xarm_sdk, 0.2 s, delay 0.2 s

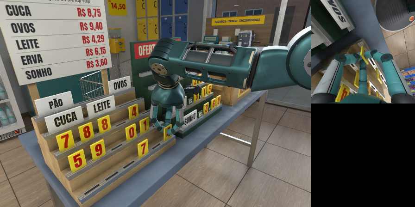R 408 -22 65, 7 0 -100, -45 89 -3, 0, tips 0 -6 149, 11 6 150, -6 3 148. Camera 113 376 354, 60 -71 -38, -77 -63 -3
arm.set_servo_cartesian([407.7, -22.4, 64.7, -178.3, 3.4, -153.4])
arm.set_gripper_position(0)
arm.move_thumb(0.0, -6.3, 148.5)
arm.move_index(10.5, 6.1, 150.2)
arm.move_middle(-5.6, 3.2, 148.0)

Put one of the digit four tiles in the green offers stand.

arm.set_servo_cartesian([410.3, -29.9, 108.8, -178.2, 3.5, -153.4])
arm.set_gripper_position(173)
arm.move_thumb(0.0, 15.5, 132.6)
arm.move_index(-24.2, -13.8, 117.5)
arm.move_middle(22.9, -13.5, 121.3)
